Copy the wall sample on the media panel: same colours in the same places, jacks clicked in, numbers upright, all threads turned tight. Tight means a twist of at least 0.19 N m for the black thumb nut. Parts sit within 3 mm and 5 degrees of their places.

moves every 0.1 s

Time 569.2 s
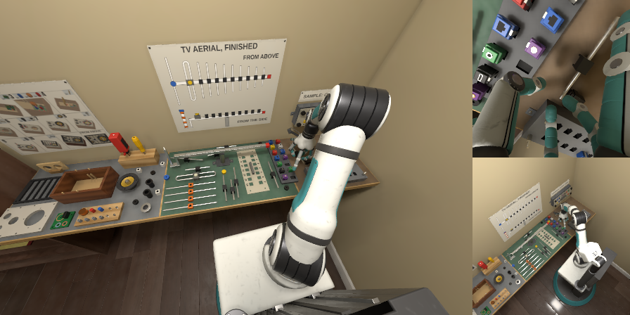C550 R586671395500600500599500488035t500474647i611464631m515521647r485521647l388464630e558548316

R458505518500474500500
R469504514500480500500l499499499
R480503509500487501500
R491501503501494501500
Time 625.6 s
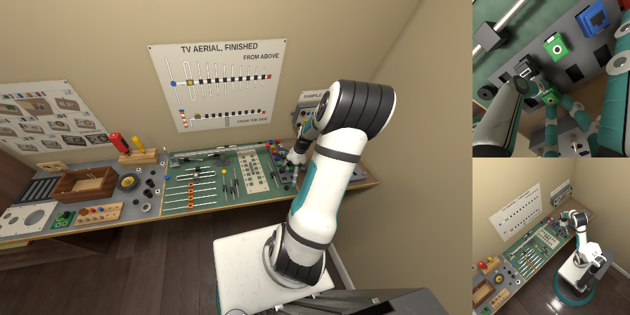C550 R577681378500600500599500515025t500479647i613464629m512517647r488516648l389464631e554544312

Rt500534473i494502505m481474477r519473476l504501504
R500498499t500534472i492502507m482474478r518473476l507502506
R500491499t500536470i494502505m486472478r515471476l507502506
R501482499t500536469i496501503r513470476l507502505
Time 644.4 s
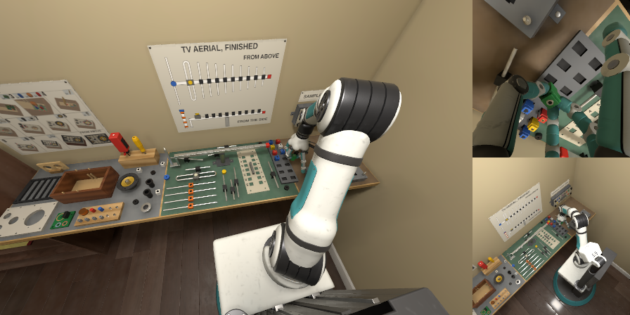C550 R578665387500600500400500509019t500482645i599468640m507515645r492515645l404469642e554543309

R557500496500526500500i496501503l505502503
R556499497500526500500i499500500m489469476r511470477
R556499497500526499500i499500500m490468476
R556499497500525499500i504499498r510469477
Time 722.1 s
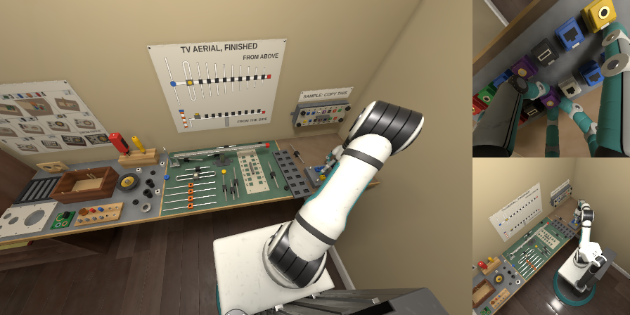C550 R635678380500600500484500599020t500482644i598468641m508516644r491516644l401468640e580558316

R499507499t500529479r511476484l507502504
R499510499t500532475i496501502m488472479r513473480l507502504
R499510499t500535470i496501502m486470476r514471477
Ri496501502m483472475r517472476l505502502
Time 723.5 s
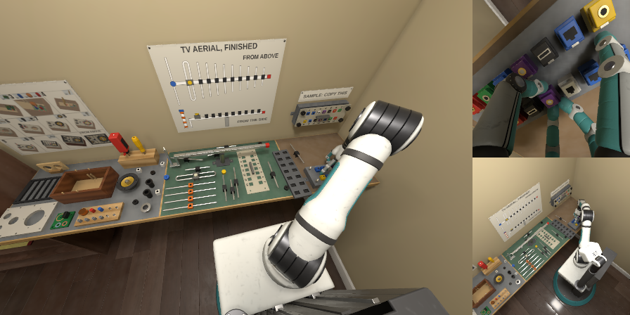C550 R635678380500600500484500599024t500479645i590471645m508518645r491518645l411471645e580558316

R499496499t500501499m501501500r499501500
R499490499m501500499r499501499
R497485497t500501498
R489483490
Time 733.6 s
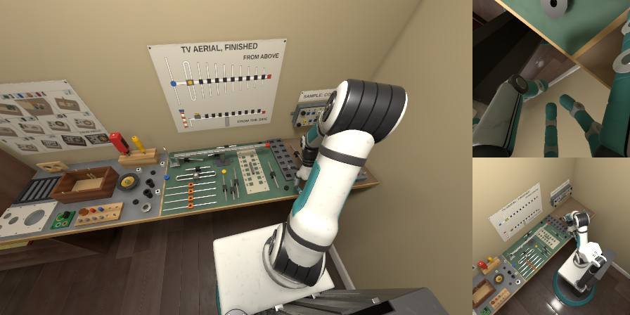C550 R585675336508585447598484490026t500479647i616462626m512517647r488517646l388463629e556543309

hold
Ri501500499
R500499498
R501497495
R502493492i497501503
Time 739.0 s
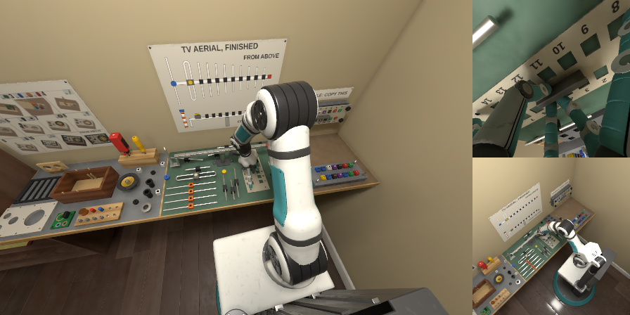C550 R524685382530595506593469517014t500487647i613463629m509513648r491513647l388463629e524547316

Rt500515490i497501503m490485490r509487491l502501502
Rt500528477i494502505m482474478r517475480l505502505
R501499500t500537465i494502505m478468468r521470470l506502505
R501499499t500536467i494502505m480470470r520471472l506502505
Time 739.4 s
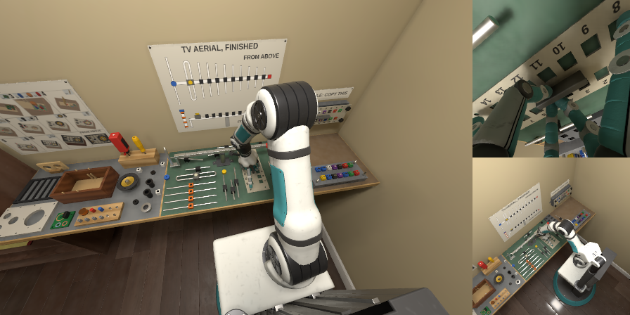C550 R524685382530595506593469517008t500489644i608465633m506511646r493511645l391465633e524547316

R501498494t500534468i494502505r519471472l506502505
R500497487t500534469i494502505m481469470l506502505
R499497480i494502504r518471472l506502505
R499496478i494502504l504501503
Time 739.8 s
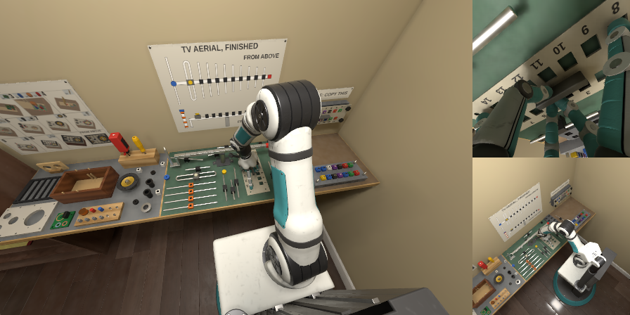C550 R524684378530595506593469517007t500489644i603467638m505511646r494511645l397467638e524545313

R499487485i493502504m482469471
R500477493i493502504
R501476497i493502504
R501482499i494502503r517471473
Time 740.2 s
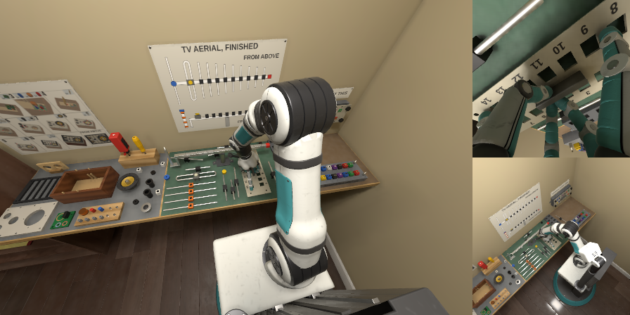C550 R523677373530595506593469517007t500489644i594469643m505510646r494511645l400467640e526540305

R501491500
hold
hold
Ri499500501m483469471
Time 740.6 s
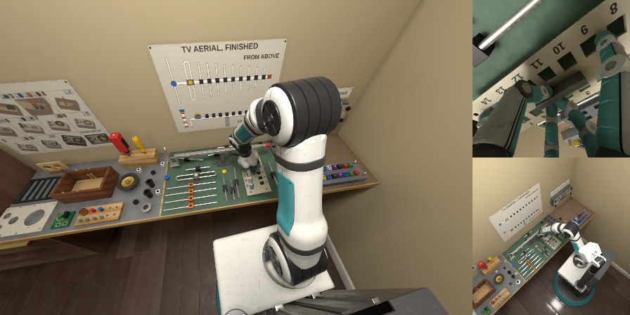C550 R523675373531595506593469517007t500489644i590471645m505510646r494510645l400467640e527540304

R503498499
R509496498
R518494498
R530490497
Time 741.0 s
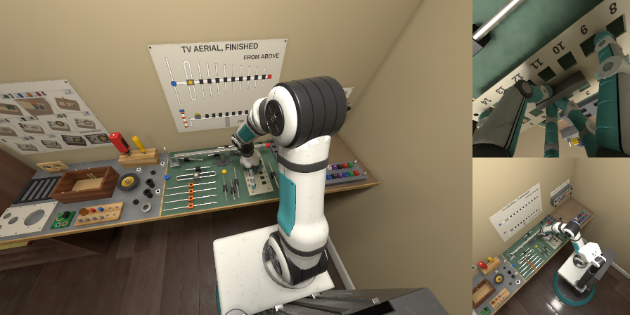C550 R526674372531595506593469518007t500489644i590471645m506510646r494510645l400467640e528539303

R541487495m484468470r516471473
R548485494
R552486495500498500500
R553490499498489502500
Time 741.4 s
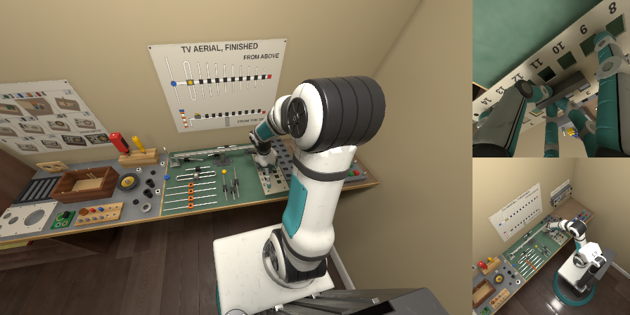C550 R546668371530595506593470519007t500489644i590471645m506510646r494510645l400467640e536536296

R552493501497479503500
R551495503497476503500
R549496503497476503500
R548497504497476503500
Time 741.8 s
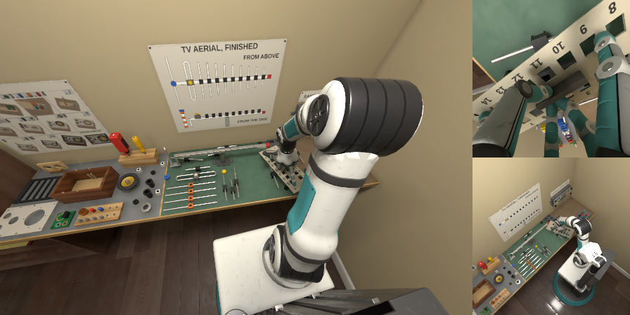C550 R568666372522597510584476549007t500489644i590471645m506510646r494510645l400467640e543535293

R548497504498476502500
R548497504498476502500
R548496504499475502500i500500499m485468470r515470473
R548496504500475502500
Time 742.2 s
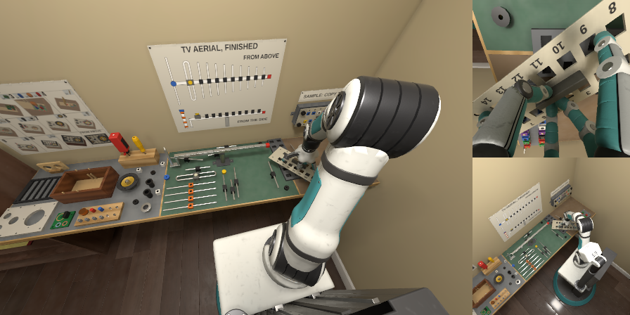C550 R588665374513598514562481576007t500489644i589471645m506510646r494510645l400467640e551536295

R549497503500475501500
R550497504501474501500
R551497504501474501500
R552497504502474501500t500535468i500500501m485468471r514471474
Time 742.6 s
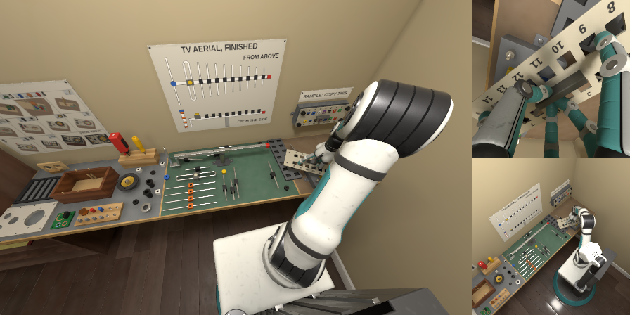C550 R610664376504598518530482594007t500488645i589471645m506509645r494510645l400467640e561540299

R552497504502473500500
R551497504503474500500
R548498504504475500500
R540501504503480500500
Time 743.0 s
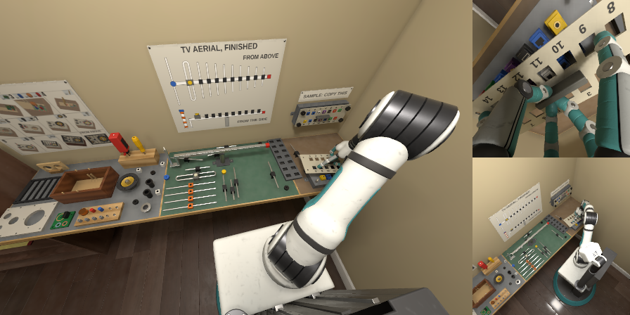C550 R632664378495597522493478597007t500488645i590471645m506509645r494510645l400467640e575547304

R527505504501489499500
R514506503i501500499m486468472r513471475
R504503501
hold
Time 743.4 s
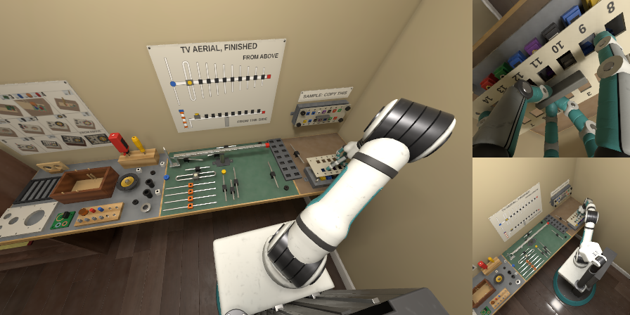C550 R640666380494597522483477596007t500488645i590471645m506509645r494510645l400467640e580552306

Rt500535467i499500500
hold
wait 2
R498498499
R497498499
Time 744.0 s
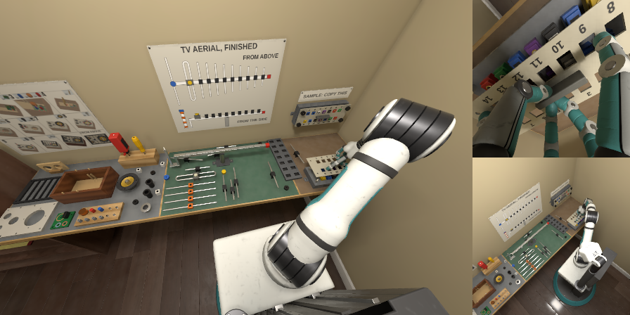C550 R640666380494597522483477596007t500488645i589471645m506509645r494510645l400467640e580552306

Rm487468472r512471475
hold
hold
R500499494499500500500
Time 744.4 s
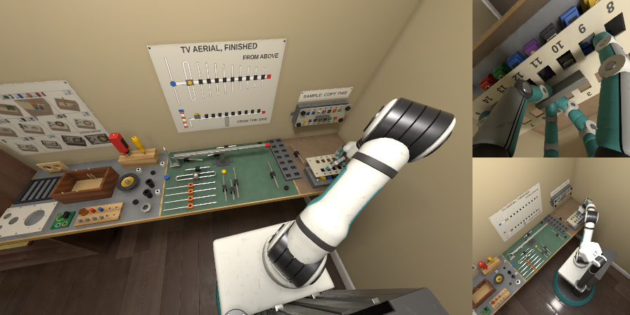C550 R639666380494597522483477596007t500488645i589471645m506509645r494509645l400467640e580551306

R501500489498501500500
R502501486497501500500
R502502485496501499500
R501504489m488468473r511471477
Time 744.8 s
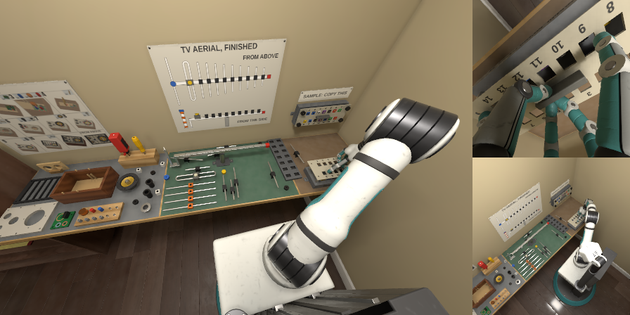C550 R640667375495598518484481597007t500488645i589471645m506509645r494509645l400467640e580551305

R500506494
R500507498
R500506499
R499505499
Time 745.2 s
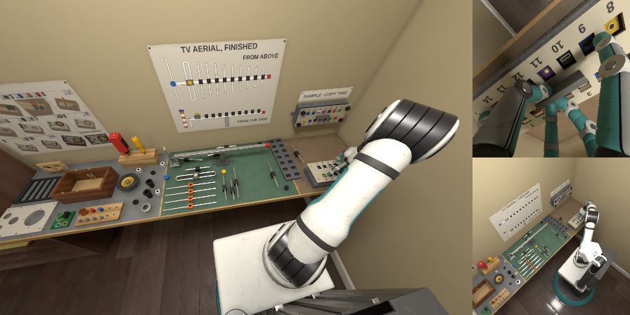C550 R640671373495598518484482597007t500488645i589471645m506509645r494509645l400467640e581552306

R499505499
R499505499
R499505499
R499506499t500536466m489468474r510472478
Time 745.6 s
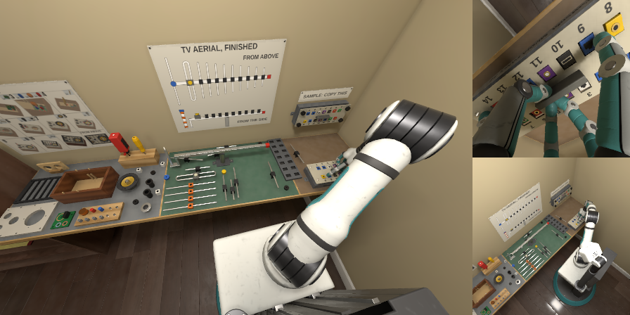C550 R640672374495598518485482597006t500488645i589471645m506509645r494509644l400467640e582552306

hold
hold
R499503500496500501500
R499501501494500501500
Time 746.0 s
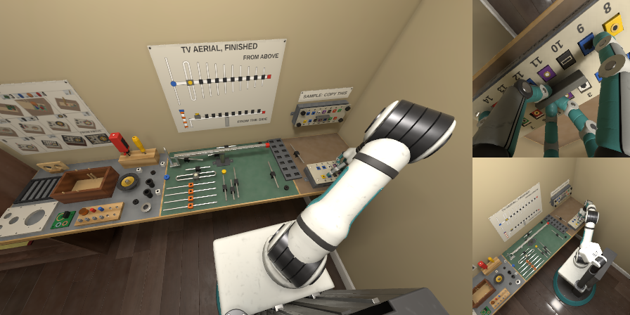C550 R640672374495599515485485598006t500488645i589471645m506509645r494509644l400467640e582553307

R498501501
hold
Rt500537465r509472478
hold
R499502498
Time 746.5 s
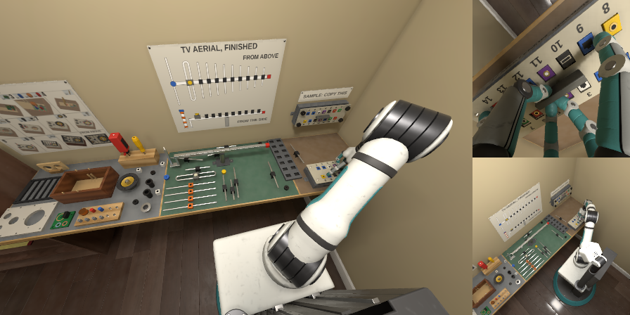C550 R640672374495599513485486598006t500488645i589471645m506508645r494509644l400467640e582553308

hold
Rm490469475r508472479
R500502499
R500502500
hold
R499502501
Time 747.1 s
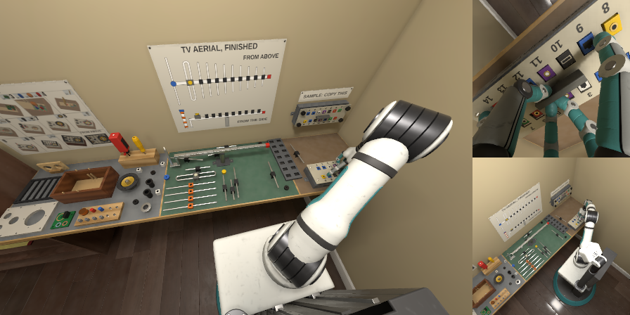C550 R641672374495599513485486598006t500488645i589471645m507508645r494509644l400467640e582553308

R498502500
R498504500
R499505499t500537464m491469475r507472480
R499505499
hold
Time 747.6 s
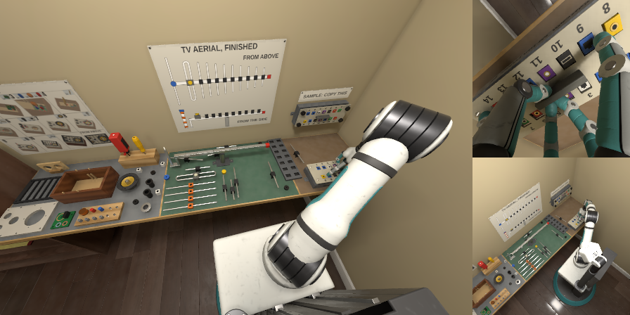C550 R641672374495599513485486598006t500488645i589471645m506508645r494509644l400467640e582553308

hold
R499502499
R499500500
R498500500
hold
Rt500538463m492469476r506473481
hold
R498501499
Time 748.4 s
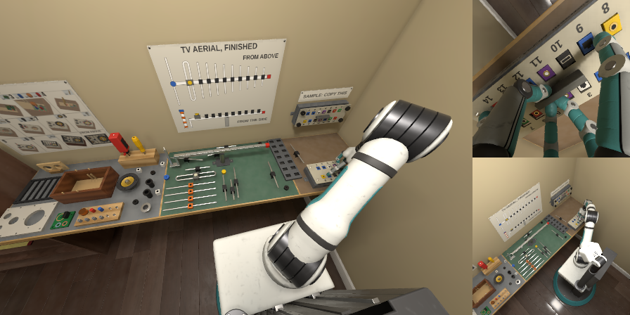C550 R640672374495599513485486598006t500487645i589471645m506508645r493508644l400467640e581553308

R499502499
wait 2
R499500499
R498498499
R497498499
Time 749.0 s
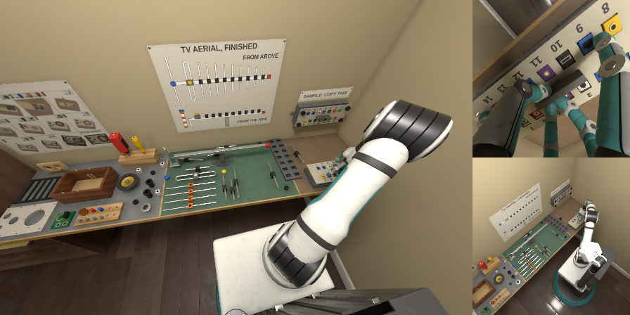C550 R640672374495599513485486598006t500487645i589471645m507508645r493508644l400467640e581553307

Rr505473482
R498499499
R498500499
hold
R499501499t500538462m493469477r505473482
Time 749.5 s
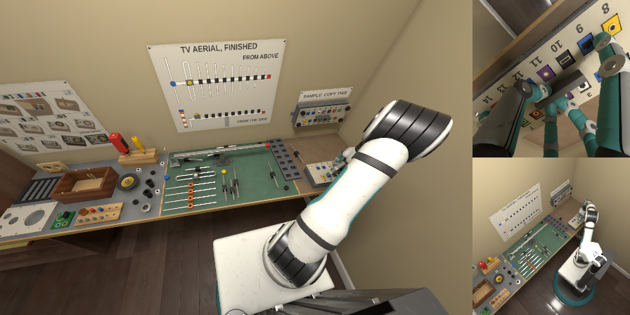C550 R640672374495599513485486598006t500487645i589471645m506508645r493508644l400467640e581553307

hold
R500502499
R500504499
R500505499
hold
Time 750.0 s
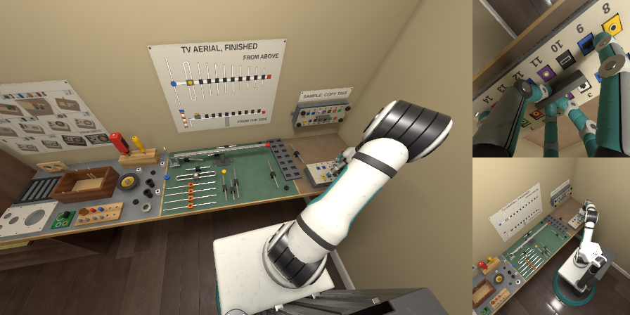C550 R640672374495599513485486598006t500488645i589471645m507508645r493509644l400467640e582553308

hold
R499503499t500523484m495483490r504486492
R499501499t500500501m500499500r500499500
R499500499t500499500m501500500r499500500
R499499499m501500500r499500500
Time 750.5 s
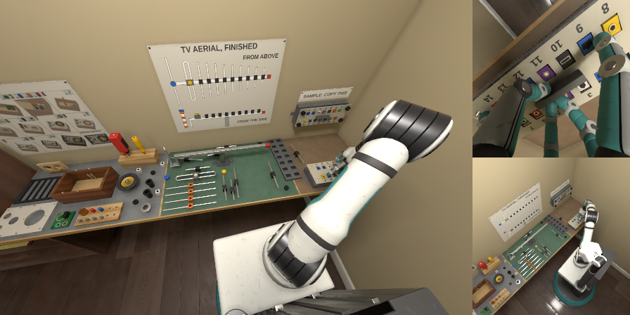C550 R640672374495599513485486598010t500485646i589471645m507510646r493510645l400467640e581553307

Rt500500498m501500499r499500499
R500498499t500500499m501500499r499500499
R500497499t500497499m503503499r497503499
R499496499t500497499
Rm503503500r497503500
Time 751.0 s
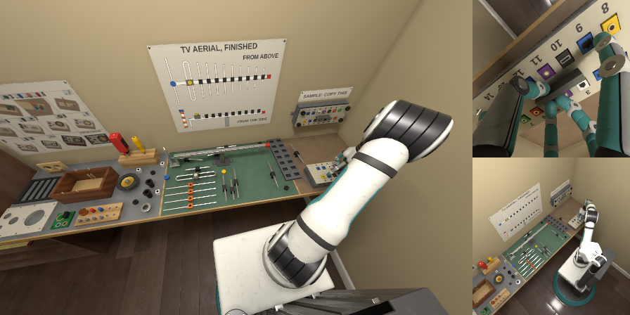C550 R640671373494599513485487598016t500482645i589471645m509512645r491512644l400467640e581553307

Rt500499501i508498496m503504501r498503501l496499497
Rt500499501i513496492r499503502l492497494
Rt500499502i513496492m501503501r499503502l492498493
R500498499t500498501i513496491l495498496
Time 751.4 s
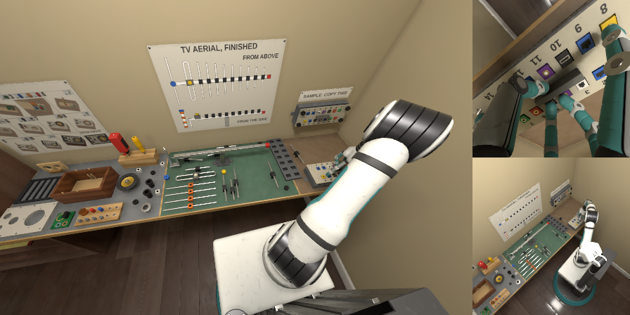C550 R640671373494599513485487598023t500481646i599468639m512516646r489516646l395466636e581553307

R500492499i509497494r499501501l493498494
R498486499499500500500i507498495
R490483497495500498500i505498496l496499496
R483484496492500496500i505498496
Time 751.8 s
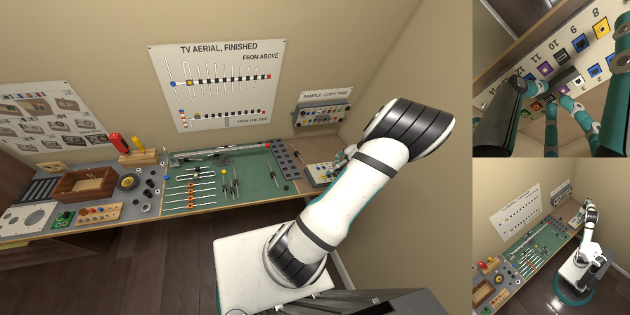C550 R638667373495599510485490598025t500479646i608465633m512516646r488517646l388464630e579551306

R482489496492500496500
R485494496493500497500
R492497497l498499498
hold
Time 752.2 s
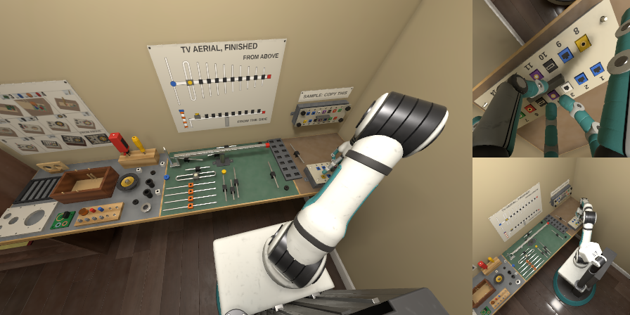C550 R633664371500600500484500599025t500479646i613463629m512516646r488517647l391464632e574548306

hold
Rl496499496
Rm501501501r499501501
Rt500490504i497501503m507509504r494508504l500501500
Rt500468507i488504509m519526507r481526507l509503507
